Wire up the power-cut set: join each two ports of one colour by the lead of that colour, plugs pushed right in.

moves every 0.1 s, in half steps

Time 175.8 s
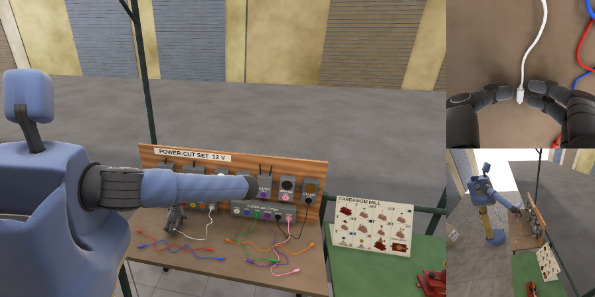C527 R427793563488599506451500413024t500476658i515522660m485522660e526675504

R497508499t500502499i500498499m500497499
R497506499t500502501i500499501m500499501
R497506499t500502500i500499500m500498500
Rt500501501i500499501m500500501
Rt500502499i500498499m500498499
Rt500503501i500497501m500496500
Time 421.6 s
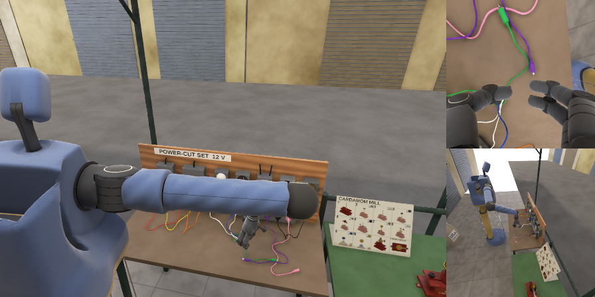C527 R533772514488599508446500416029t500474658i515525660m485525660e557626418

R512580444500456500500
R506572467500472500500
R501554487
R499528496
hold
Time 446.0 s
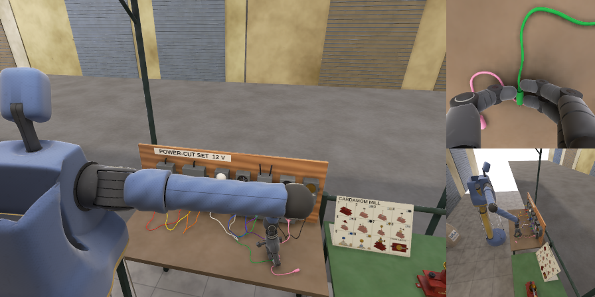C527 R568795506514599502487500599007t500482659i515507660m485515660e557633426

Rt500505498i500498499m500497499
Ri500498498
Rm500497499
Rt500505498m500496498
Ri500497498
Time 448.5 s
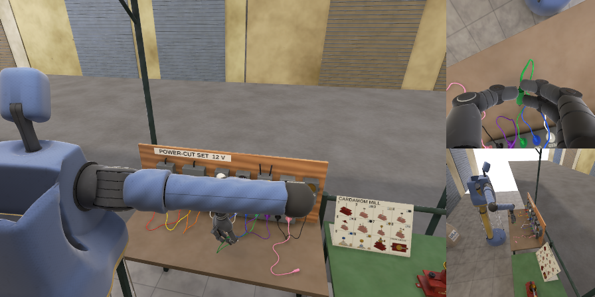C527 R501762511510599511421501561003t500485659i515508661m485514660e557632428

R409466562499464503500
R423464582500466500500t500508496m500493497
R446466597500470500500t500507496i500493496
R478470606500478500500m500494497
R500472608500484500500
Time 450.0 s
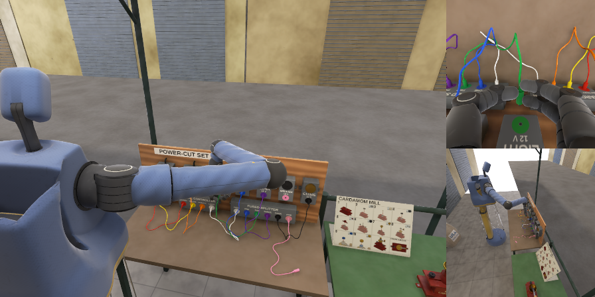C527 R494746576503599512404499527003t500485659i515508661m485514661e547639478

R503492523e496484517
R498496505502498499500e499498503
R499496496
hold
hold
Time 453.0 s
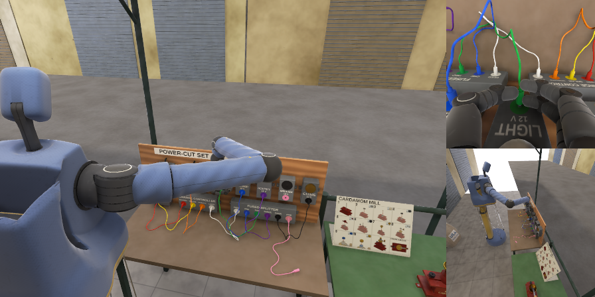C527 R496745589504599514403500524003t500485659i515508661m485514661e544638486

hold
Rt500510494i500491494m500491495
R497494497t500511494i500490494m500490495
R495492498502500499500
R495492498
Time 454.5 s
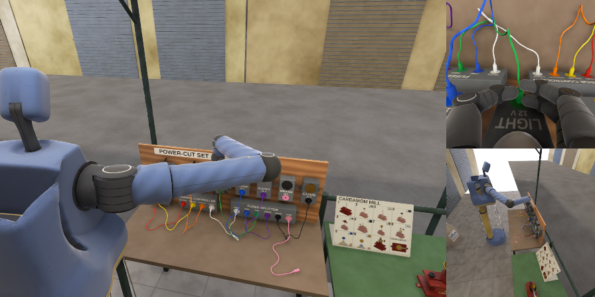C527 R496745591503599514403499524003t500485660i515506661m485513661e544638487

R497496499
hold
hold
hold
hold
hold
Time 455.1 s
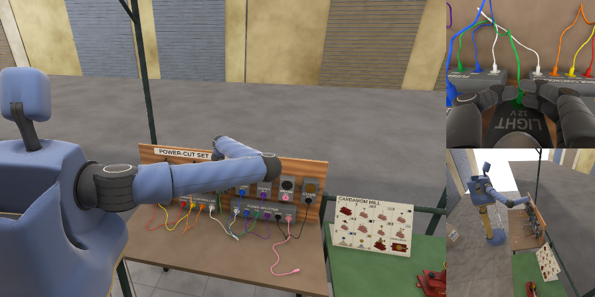C527 R496745591503599515403499525003t500485660i515506661m485513661e544638486

hold
R499498503t500517489
Rt500512492i500493494m500491494
Rt500501497i500505498m500500498
Rt500494499i500513499m500507499
R498498501t500493499i500512499m500507500
Rt500493501i500511501m500507501
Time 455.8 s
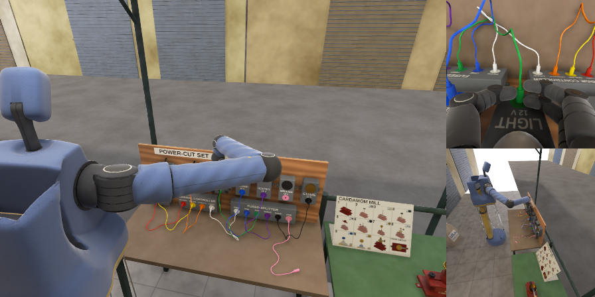C527 R497745591503599515403499524014t500480658i515516660m485518659e544638486

Rt500497501i500505501m500505501
Rt500499500
Rm500501500
Rt500501500m500499500
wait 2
R497492497
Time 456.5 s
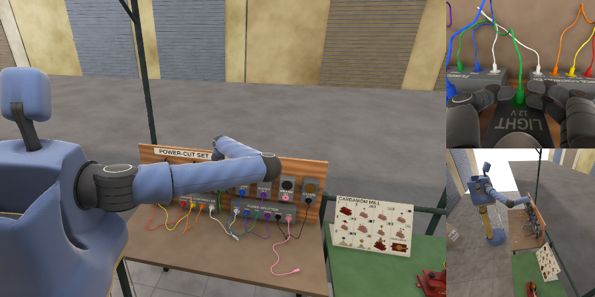C527 R497745591503599515403499524020t500478659i515521660m485521660e544638486

R496474489e503486497
R495456476e507466491
R502460452500504500500e517466467
R512478426500508500500e525482443
R524500402500512500500e530496419
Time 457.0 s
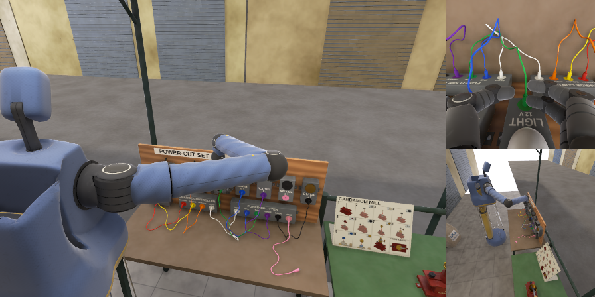C527 R498738579504599515404500528020t500478659i515521660m485521660e548632478

R531512389500514500500e531500404
R532520382498516501500e531496395
R531518382498516501500
R534520385498516501500
R539520388500516500500t500499500
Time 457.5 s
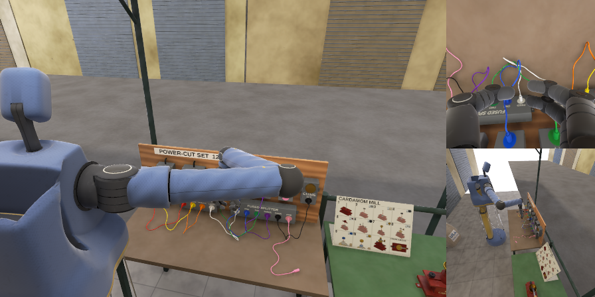C527 R508744548506599514409500542020t500478659i515521660m485521660e555630451

R550524392500518500500
R563526398498522501500m500501500
R574530410498524501500
R582534420500524500500t500499500i500501500
R590534430500526500500m500501500
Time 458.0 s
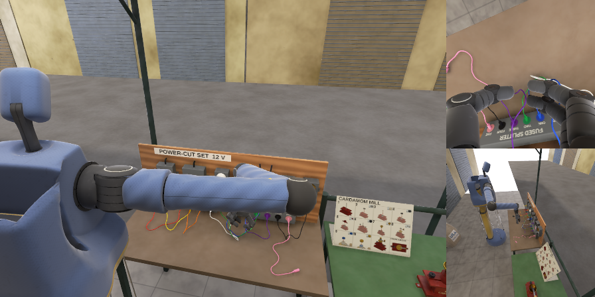C527 R528753523509599512420500560022t500477659i515521660m485522660e557626423

R596534438500528500500t500498500i500502500m500501500
R597534442500528500500m500501500
R599536441499528498500i500502500m500502500
R599534441499528498500m500501500
R597536440500528500500t500499500m500502500
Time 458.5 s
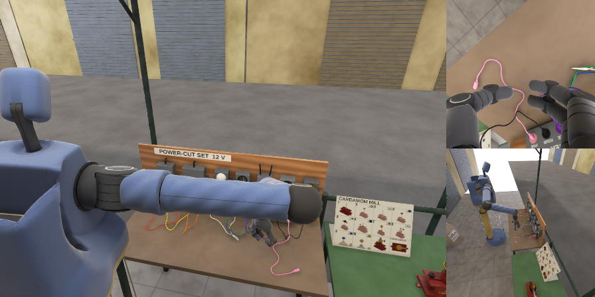C527 R555763508511599508439500579026t500475659i515523661m485523660e556622409

R597534440500528500500m500501500
R597534442501528497500t500498500i500501500m500501500
R599534441501528497500m500501500
R597538442500528500500i500502500
R586552446500524500500
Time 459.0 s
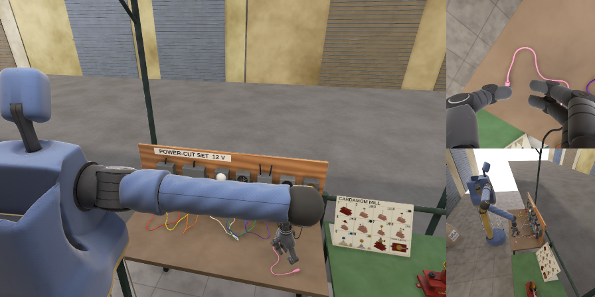C527 R580773493512599505459500591029t500474659i515525661m485525660e555619404

R568566460501518497500
R540564476501512497500
R512552491
R499528496
hold
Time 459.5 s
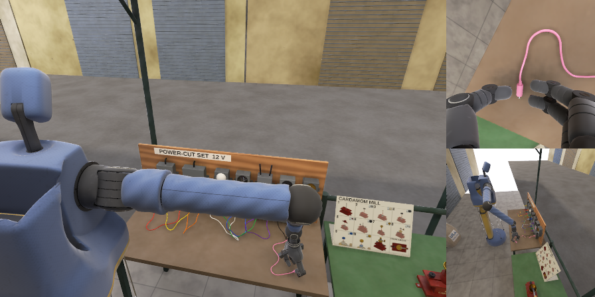C527 R590788487513599504468500595029t500473659i515526661m485525660e556623410

R495496498499500498500
R496496500
hold
hold
hold
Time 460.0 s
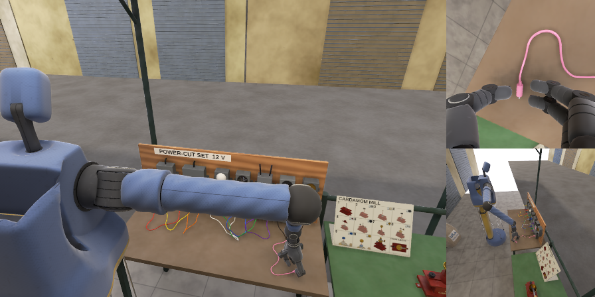C527 R590788488514599504468501595029t500473659i515526661m485525660e556624411

hold
R499504498t500501499i500499499m500499499
R501514497t500503499i500497499m500498499
R501520497t500503500i500496500m500497500
R502518499503498501500t500502499i500498499m500499499
R499514498t500502500i500497500m500497500
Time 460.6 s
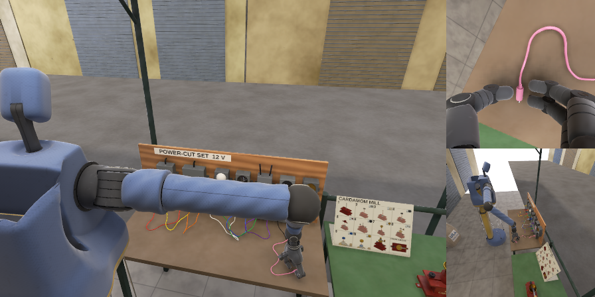C527 R591792488513599505468500595024t500476658i515523660m485523660e556625413

R497510497500500500500t500501500i500499500m500499500
R497508499t500503499i500497499m500497499
R497506499t500499500i500499500m500499500
Rt500503499i500497499m500497499
Rt500500501i500500501m500500501
Rt500503499i500498500m500498500
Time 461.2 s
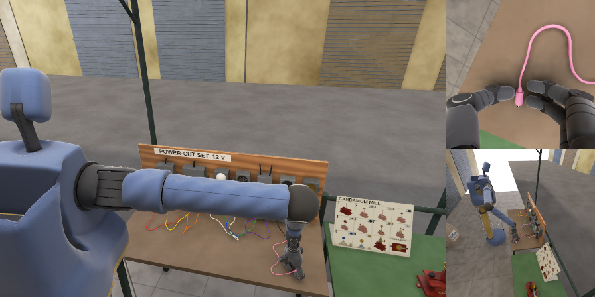C527 R591795488513599504468500595018t500479658i515519659m485520659e557627415

Rt500505498i500496499m500496499
Rt500507497i500494498m500494498
R497498499t500506498m500494498
Rt500505499i500495499
Rt500504499m500496499
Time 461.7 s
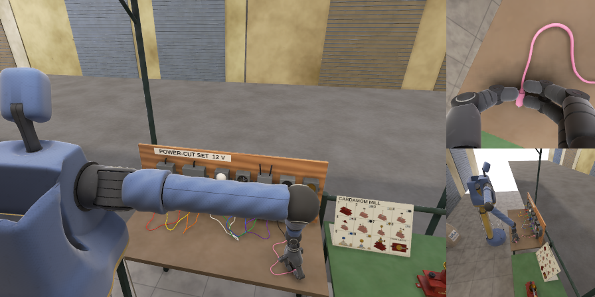C527 R591795488513599504468500595006t500485656i515513657m485515658e557627415

Rt500504499i500497500
Rt500505498i500496499m500495498
Rm500494498
Rt500506498i500496499
hold
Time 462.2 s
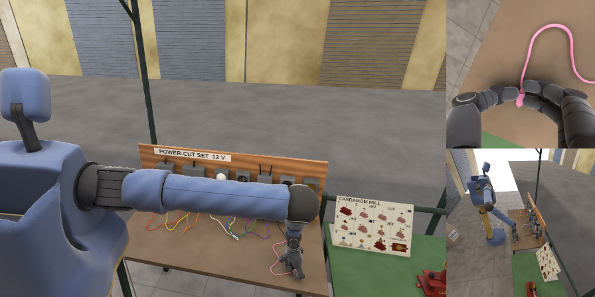C527 R591795488513599504468500595005t500486657i515511658m485515659e557627415

Rm500493498
Ri500496499
Rt500506497
Rt500507497
Ri500496498m500492497
hold
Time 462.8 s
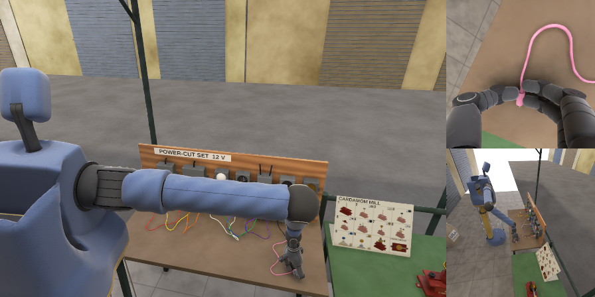C527 R591795488513599504468500595004t500486657i515511659m485515660e557627415

R499494498
R497474499500498500500
R496448500500496500500
R486416503500486500500
R477394507500474500500
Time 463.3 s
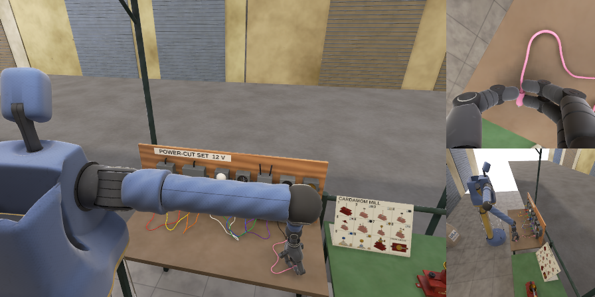C527 R590785488513599505463500593004t500486658i515511659m485514660e556622408

R471386509500466500500
R468386513500462500500
R469388514498460501500e489476451
R471388518498460501500
R474392532498456501500
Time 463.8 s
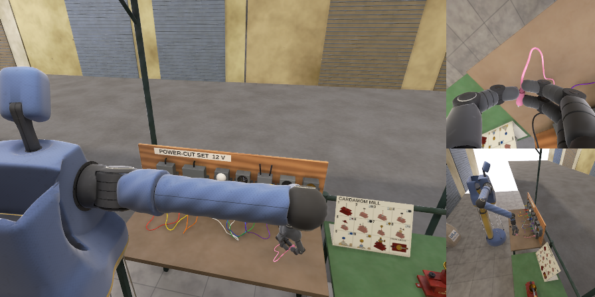C527 R582755492511599509434501575004t500486658i515511659m485514660e553612393

R478400548498452501500
R487424576499452503500
R496450598498454501500
R507484609498460501500
R515508613500466500500
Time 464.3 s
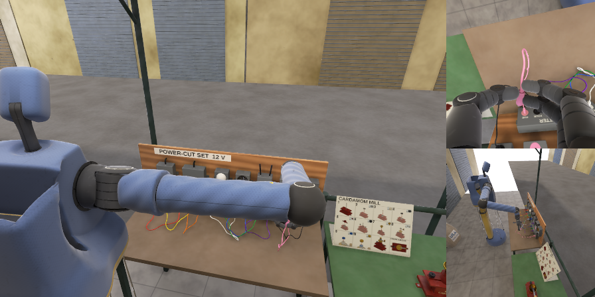C527 R580739510507599512410501544004t500486658i515511659m485514660e555616403

R520520608499470498500
R518522605499472498500
R516518599501478497500
R517512590501482497500
R514504572501488497500
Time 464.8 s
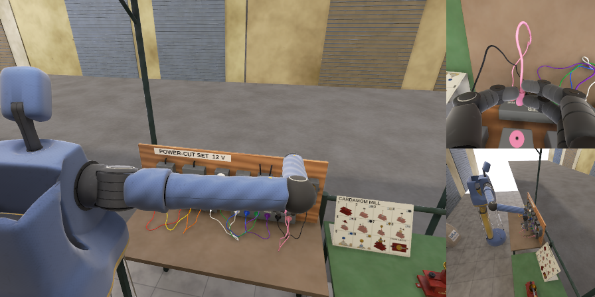C527 R586745538503599513402501520004t500486658i515511659m485514660e557628429

R510500556501494497500
R508494548501496497500
R508492546
R506490543
R506490536
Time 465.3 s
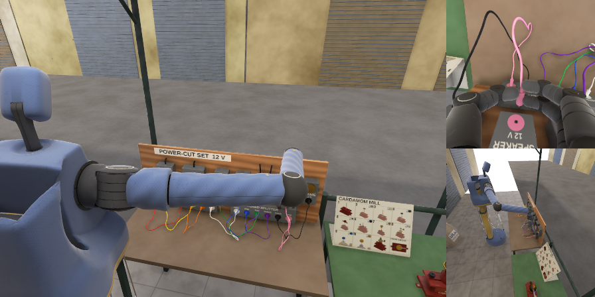C527 R589745555503599513401501515004t500486658i515511659m485514660e556633443

R504492520
hold
hold
R497494497
R497496499
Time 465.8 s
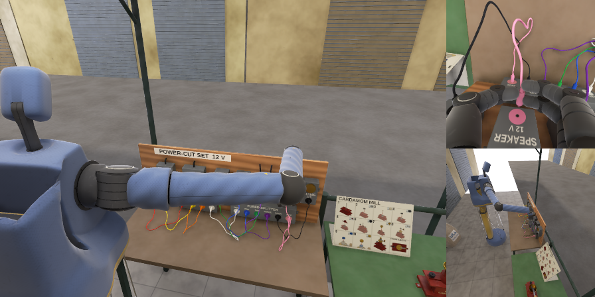C527 R590744558504599513401502515004t500486658i515511659m485514660e556634445

hold
hold
hold
hold
hold
R498496501
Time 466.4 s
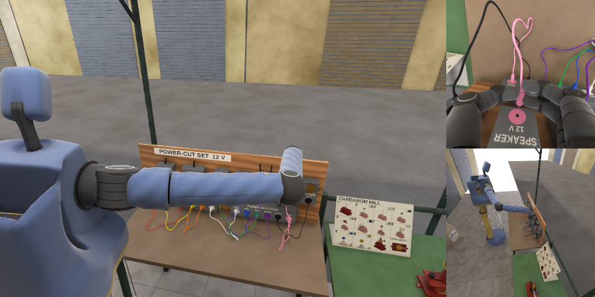C527 R590744558504599513401502515004t500486658i515511659m485514660e556634445

R498496505
R499496509
R500498511
R499498509500498500500
R499498509
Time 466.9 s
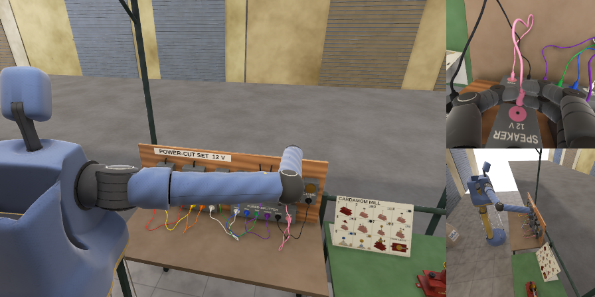C527 R591745561503599513401501514004t500486658i515511659m485514660e555635448

R499496509e497502525
R499496509
R499496509
R499498509
R499496509
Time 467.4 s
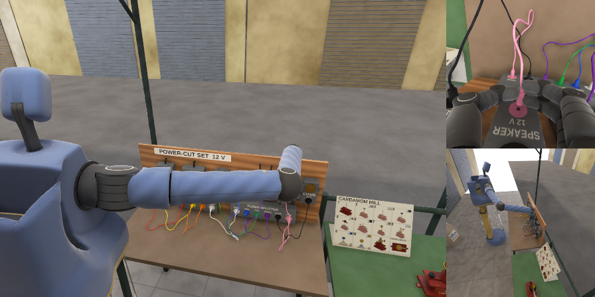C527 R591745564503599513401501514004t500486658i515511659m485514660e555635452

R499496509
R499496509
R499496509
R499494509
R499494509
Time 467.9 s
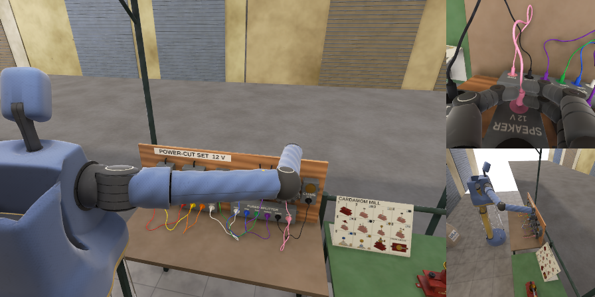C527 R592745566503599513401501514004t500486658i515510659m485515660e554635454

R497496497
hold
R498496494
hold
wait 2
Rt500508496i500495498m500491496
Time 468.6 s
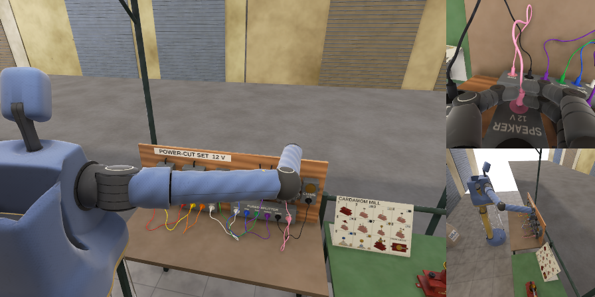C527 R592745566503599513401502514004t500486658i515510659m485514660e554635454

Rt500512493i500491496m500488494
Rt500514492i500490495m500487493
R499498498501500502500m500486493
R500500500t500514491i500491495
R498500501
